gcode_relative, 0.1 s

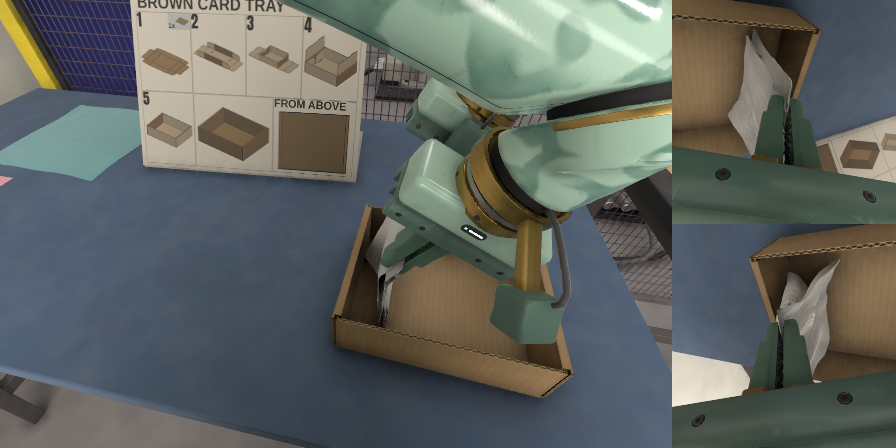R 568 -3 125, -14 45 -88, -4 -89 -45, 2. L 473 0 126, 21 43 -88, 5 89 44, 4. Base. Head 12 44. Camera 255 16 375, 70 15 -70, 21 -98 0

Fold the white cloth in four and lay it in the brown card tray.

T1 G91 G1 X0.0 Y0.0 Z0.0 A0.0 B0.0 C0.0 S3.2
T2 G91 G1 X0.0 Y-0.5 Z-0.1 A0.2 B0.2 C0.0 S4.1
